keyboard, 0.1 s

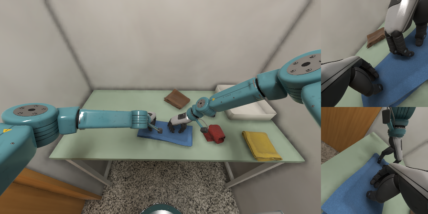R 88 544 344, 0 100 0, -98 0 20, 20, tips 15 30 124, 21 64 125, 4 64 125. L -49 545 373, 0 100 0, -20 0 -98, 20, tips 15 -29 124, 21 -64 125, 4 -64 125. Base. Head -5 46. Camera 1366, 0 72 69, 100 0 0

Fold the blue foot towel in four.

R> s3 e2 index 0 0 1 L> d1 w2 e3
